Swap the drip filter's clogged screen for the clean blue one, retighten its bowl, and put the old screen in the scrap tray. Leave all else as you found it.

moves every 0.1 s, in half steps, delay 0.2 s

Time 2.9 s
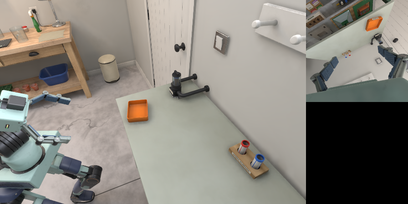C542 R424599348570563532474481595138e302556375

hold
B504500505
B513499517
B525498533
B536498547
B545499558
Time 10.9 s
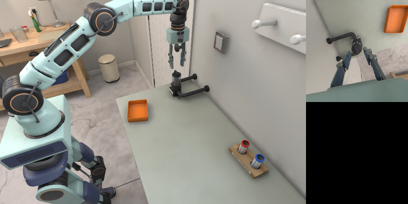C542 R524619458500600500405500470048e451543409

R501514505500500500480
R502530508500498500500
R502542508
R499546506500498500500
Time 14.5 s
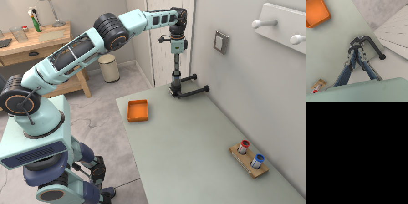C542 R524631460500600499490501600011e462552399

R503498502502436501500
R503500502502478501500
hold
hold
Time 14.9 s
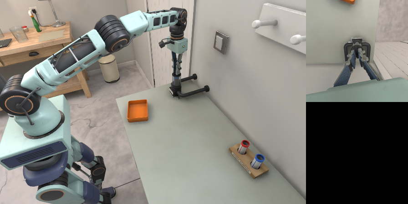C542 R524631460500600500444500583011e462553397

R502500504500504500540
R502500504500514500540
R499502502500552500540
R498500499500590500500
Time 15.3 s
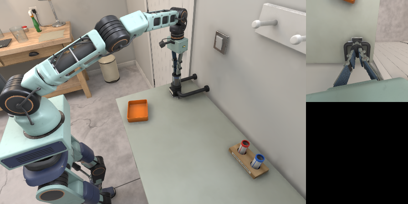C542 R524631460500600500447500585024e462553398

R498498499500608500500
R500500500500612500500
R500500500500612500500
R500500500500610500500
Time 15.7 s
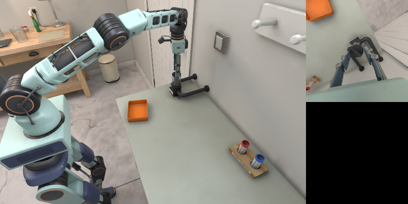C542 R524631460500600500519500598054e461551400

R500500500500608500500
R499500502500610500500e497496505
R500500500498610499500
R501500498498610499500
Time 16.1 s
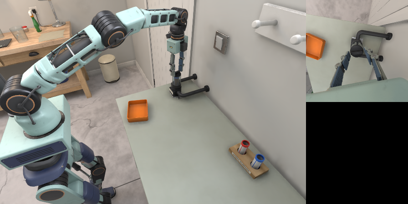C542 R524631460500600500586500552054e459550401

R500500500500612500500
R500500500500610500500
R501500498500608500500
R500500500500610500500
